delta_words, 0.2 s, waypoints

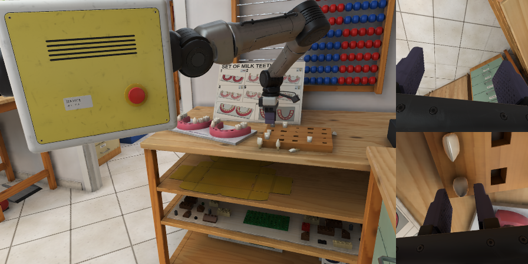R 284 357 1154, 0 100 -1, -37 -1 -93, 33. L -403 55 1046, 0 100 0, 93 0 36, 94. Base. Camera 1196, -2 32 95, 100 6 0

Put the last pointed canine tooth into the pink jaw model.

R down 13 tipaway 0 L right 0
